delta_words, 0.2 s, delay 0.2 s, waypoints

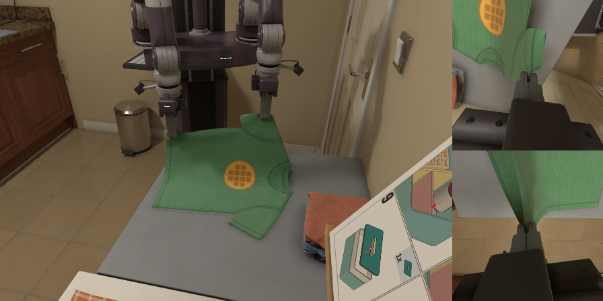R -159 487 860, 0 100 0, -1 0 -100, 5. L 120 437 891, 0 100 1, 2 -1 100, 4. Base. Camera 1424, 0 54 84, 100 -1 0

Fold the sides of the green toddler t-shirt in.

R left 3 up 49 near 7 ccw 6 open 2 L left 7 up 59 away 1 ccw 3 close 3
